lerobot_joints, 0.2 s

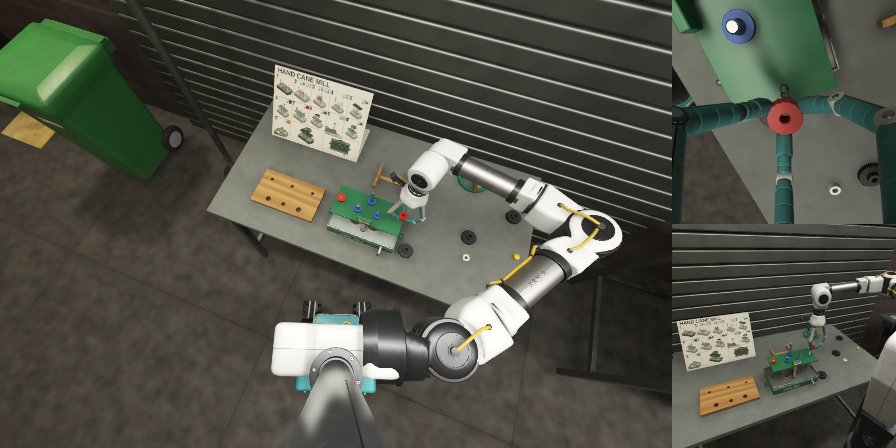R joints 95 59 -103 112 -91 81 -56, 436 -224 203, 0 0 -100, 31 -95 0, 25, tips 0 -18 199, 17 10 199, -16 10 199. Torso joints 471. Base. Camera 34 -8 1150, 36 1 -93, 3 -100 0
{"j1.pos": 95.3, "j2.pos": 59.4, "j3.pos": -103.2, "j4.pos": 111.8, "j5.pos": -91.1, "j6.pos": 80.8, "j7.pos": -56.2, "grip.pos": 14, "thumb_x.pos": 0.0, "thumb_y.pos": -18.4, "thumb_z.pos": 198.9, "index_x.pos": 17.2, "index_y.pos": 9.9, "index_z.pos": 199.3, "middle_x.pos": -16.1, "middle_y.pos": 9.6, "middle_z.pos": 199.4, "t1.pos": 471.3, "forward.pos": 0.0, "left.pos": 0.0, "turn_left.pos": 0.0}

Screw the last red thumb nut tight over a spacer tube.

{"j1.pos": 95.1, "j2.pos": 59.1, "j3.pos": -103.2, "j4.pos": 111.6, "j5.pos": -91.3, "j6.pos": 80.8, "j7.pos": -55.9, "grip.pos": 6, "thumb_x.pos": 0.0, "thumb_y.pos": -4.2, "thumb_z.pos": 194.7, "index_x.pos": -4.7, "index_y.pos": -2.4, "index_z.pos": 190.3, "middle_x.pos": 5.6, "middle_y.pos": -2.4, "middle_z.pos": 190.6, "t1.pos": 471.4, "forward.pos": -0.1, "left.pos": -0.2, "turn_left.pos": 0.0}
